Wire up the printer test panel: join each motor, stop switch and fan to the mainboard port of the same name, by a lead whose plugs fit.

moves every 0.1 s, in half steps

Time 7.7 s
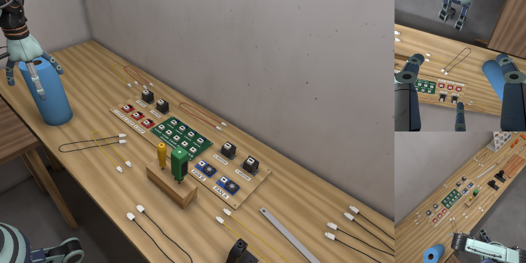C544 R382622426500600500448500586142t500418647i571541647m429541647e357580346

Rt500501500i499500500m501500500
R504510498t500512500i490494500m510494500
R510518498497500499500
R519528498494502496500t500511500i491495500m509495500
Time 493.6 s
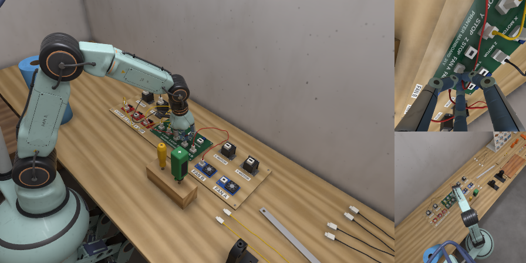C544 R495692439510599508566487574000t500496646i508506646m494504647e416590409

hold
hold
hold
hold
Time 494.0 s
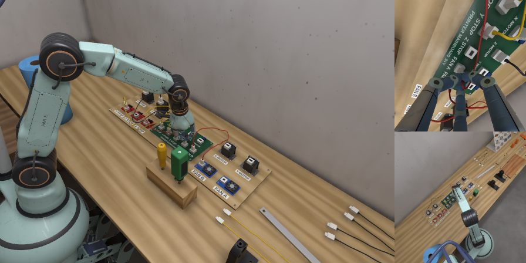C544 R495692439510599508566487574000t500496646i508506646m494504647e416590409

hold
hold
hold
hold
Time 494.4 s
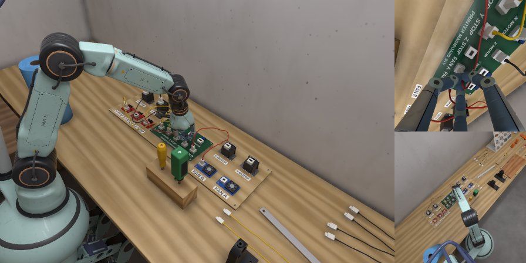C544 R495692439510599508566487574000t500496646i508506646m494504647e416590409

hold
hold
hold
hold
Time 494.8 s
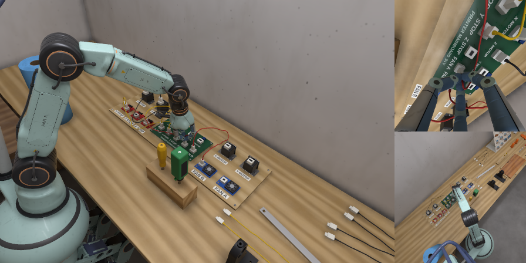C544 R495692439510599508566487574000t500496646i508506646m494504647e416590409

hold
hold
hold
hold
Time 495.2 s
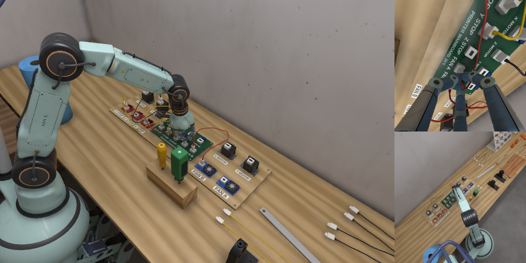C544 R495692439510599508566487574000t500496646i508506646m494504647e416590409

hold
hold
hold
hold
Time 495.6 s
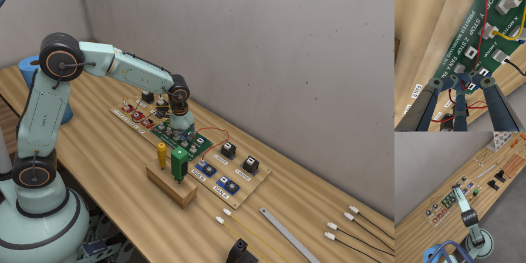C544 R495692439510599508566487574000t500496646i508506646m494504647e416590409

hold
R498518501
R498512501t500511493i483489489m517490488
R500506500t500496498i497497496m502498496
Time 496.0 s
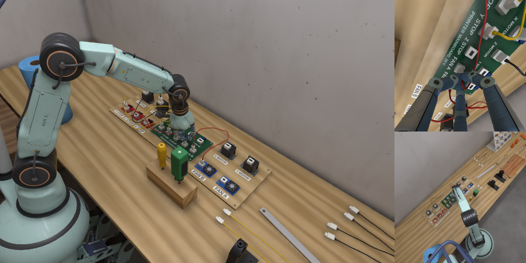C544 R495692439510599508566488574000t500496646i508506646m494504647e416590409

R497498499t500485500i508503500m490505500
R490480492t500483500i510505500m488507500
R476458487t500485501i511506501m486508501
R459440497497502499500t500494501i506503501m493504501
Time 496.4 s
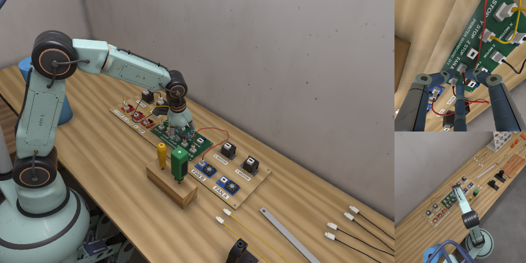C544 R492686437509599507566488574026t500478646i518510646m482510646e412588408

R445432519496506500500m498501501
R437444545495506503500t500501500m501500500
R433460564495506503500m501500500
R432474576496506502500
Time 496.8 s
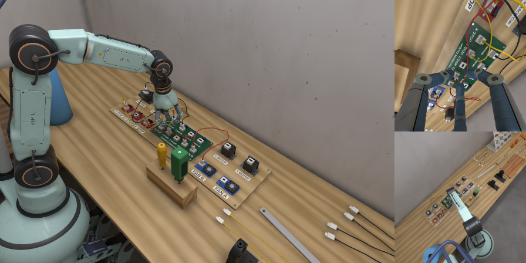C544 R478675448510600503569491571027t500479646i519511647m482511647e401584406

R430482581496506502500
R431492579496506502500
R431498580496508502500
R429500579496508502500
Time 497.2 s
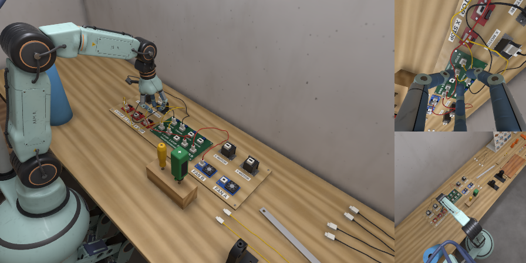C544 R463673465509600499573494568027t500479646i519511647m482511647e398583407

R429500579498506501500
R429500579498506501500
R431502580496506502500
R431502580496506502500
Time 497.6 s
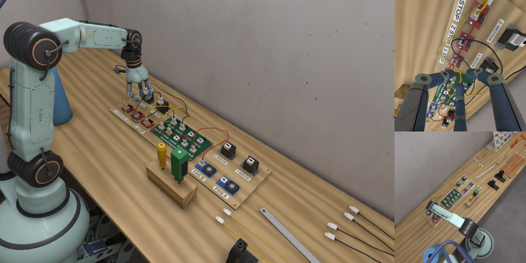C544 R447673482510599495576496565027t500479646i519511647m482511647e398585412

R431504579496506502500
R431510579496506502500
R432518578496506502500
R434528577496506502500
